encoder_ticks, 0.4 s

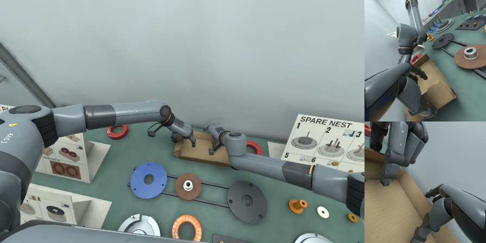R joints 38 46 -82 87 -10 -30 85, 573 -88 23, 18 7 -98, 90 39 19, 73, tips 16 -15 120, 29 104 124, 6 44 76, -13 40 67. L joints 54 47 -77 92 105 -40 -58, 509 38 71, 0 -9 -100, 7 99 -9, 46, tips 17 -4 124, 27 -90 125, 6 -44 75, -13 -40 67. Torso joints 820. Base. Head 6 52. Camera 123 8 718, 61 6 -79, 10 -99 0
2478,2569,1118,3041,1937,1710,3018,73,16,-15,120,29,104,124,6,44,76,-13,40,67,2667,2579,1171,3092,3243,1590,1389,46,17,-4,124,27,-90,125,6,-44,75,-13,-40,67,820,0,0,2048,2115,2640

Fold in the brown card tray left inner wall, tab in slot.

2458,2561,1131,3026,1906,1722,3032,75,20,-18,119,30,106,124,6,44,76,-13,40,66,2628,2662,1270,3124,3390,1536,1263,42,16,-7,124,27,-90,125,6,-45,75,-13,-40,67,820,0,0,2048,2114,2639
